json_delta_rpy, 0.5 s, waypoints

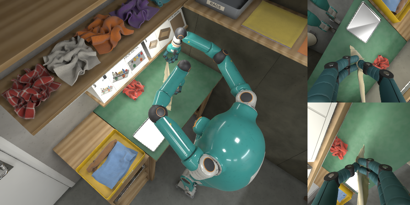R 585 -263 315, 17 15 -97, -75 -63 -23, 0, tips 0 -6 143, 12 6 145, -12 6 145. L 422 -72 316, 15 12 -98, 84 51 19, 0, tips 0 6 143, 12 -8 145, -12 -8 145. Base. Camera 65 584 1422, 31 -41 -86, -79 -62 1

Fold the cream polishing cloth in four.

{"right": {"position": {"x": 27.1, "y": 48.2, "z": 10.6}, "rotation": {"roll": 0.7, "pitch": -1.1, "yaw": 9.5}, "thumb": {"thumb_x": 0.0, "thumb_y": 10.9, "thumb_z": -5.4}, "index": {"index_x": 0.0, "index_y": -8.7, "index_z": -3.9}, "middle": {"middle_x": 0.0, "middle_y": -9.6, "middle_z": -4.1}}, "left": {"position": {"x": -2.4, "y": 17.3, "z": 10.4}, "rotation": {"roll": 0.0, "pitch": 0.9, "yaw": 6.9}, "thumb": {"thumb_x": 0.0, "thumb_y": -10.4, "thumb_z": -5.2}, "index": {"index_x": 0.0, "index_y": 8.2, "index_z": -3.7}, "middle": {"middle_x": 0.0, "middle_y": 9.5, "middle_z": -4.0}}, "base": {"forward": 0.0, "left": 0.1, "turn_left": 0.0}}
